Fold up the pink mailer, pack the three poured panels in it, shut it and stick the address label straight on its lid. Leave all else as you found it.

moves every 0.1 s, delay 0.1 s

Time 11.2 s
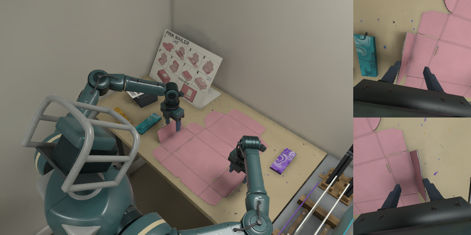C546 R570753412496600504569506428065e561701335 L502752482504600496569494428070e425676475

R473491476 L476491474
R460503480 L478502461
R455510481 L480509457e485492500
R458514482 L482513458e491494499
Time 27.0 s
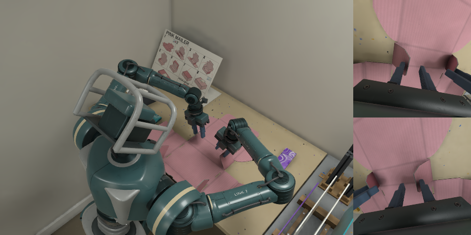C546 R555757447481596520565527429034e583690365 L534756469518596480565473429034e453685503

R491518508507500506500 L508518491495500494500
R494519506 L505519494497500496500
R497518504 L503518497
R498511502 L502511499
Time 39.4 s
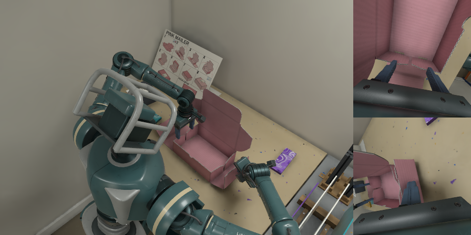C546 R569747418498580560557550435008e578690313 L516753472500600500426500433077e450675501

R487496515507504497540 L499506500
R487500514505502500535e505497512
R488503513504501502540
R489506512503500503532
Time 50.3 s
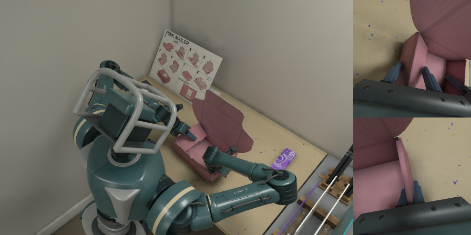C546 R557769430532590529566500425009e583687363 L523760471557582507561464430052e432689507

L498506502507500507490
L497506503507500507490
L497505503508500508490
L497504503508500508490
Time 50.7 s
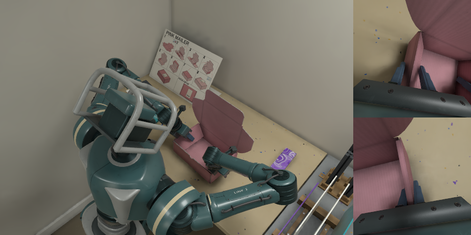C546 R557769430532590529566500425009e583687363 L522762472546586519565482426031e442685505

L497503504507500507490
L496504504506500506490
L496504505505500505490
L497503504504500504490
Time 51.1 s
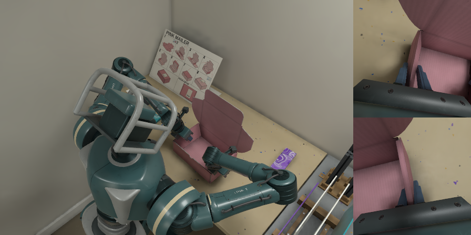C546 R557769430533590530566501425009e583687363 L521763473538588529566496425021e448683504

L497504504502500503490e506496497
L498505503501500501491e502498499
L499504502500500501492
L499503502500500501492
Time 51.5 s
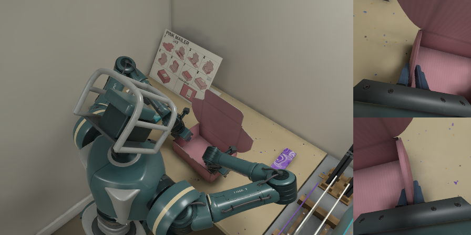C546 R557769430532590529566501425009e583687363 L520763474536588531565500424015e449682503

L499503501500500501493
L499502501500500500493
L499502501500500500494
L500502500500500501494
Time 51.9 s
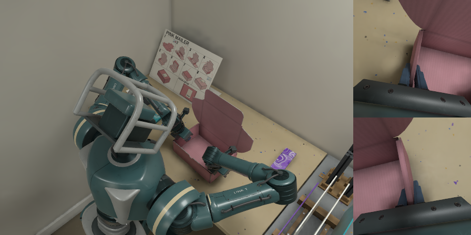C546 R557769430533590530566501425009e583687363 L520763474536588531565500424012e449682503

hold
L500502500
hold
hold
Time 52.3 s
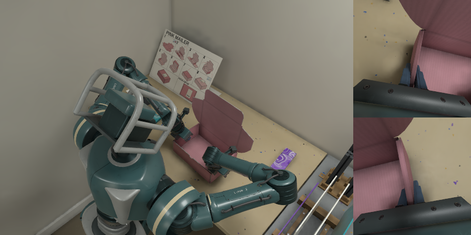C546 R557769430533590530566501425009e583687363 L520764474536588531565500424010e449682503

L500506500500499500504
L499510500
L499514501
L498517501499500502500
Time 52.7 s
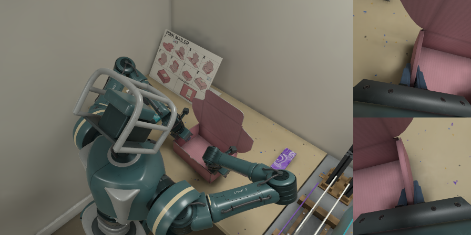C546 R557769430533590529566500425009e583687363 L520764475537587532566500425010e449683504

L497518502
L496517502
L496517503
L496518503
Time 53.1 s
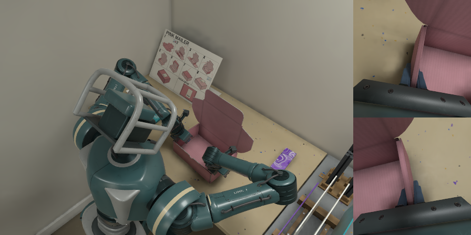C546 R557768430533590530566500425009e583687363 L520767475536588531565500424009e450685504

L496519504
L496519504
hold
hold
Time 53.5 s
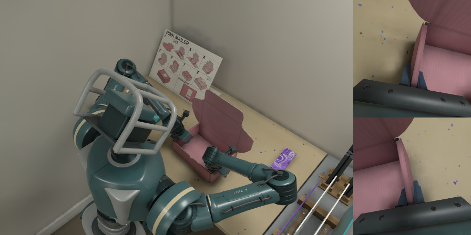C546 R557768430533590530566500425009e583687363 L520768474535589530565499424010e450685504

R500500501501499499518 L498506502501500499490
L499497499500500500518e501496499
L499495498e502495498
L500496499
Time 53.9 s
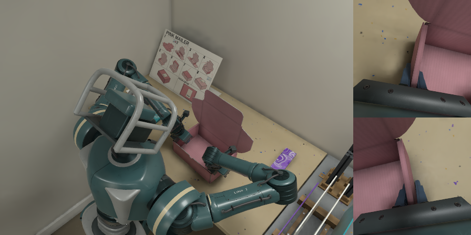C546 R557768431533589530567500426027e583687363 L519767474534589529565500424016e450684504

hold
R500500499500500500513 L500498500500500499513
R498493498 L498492498
R496483496 L495484497
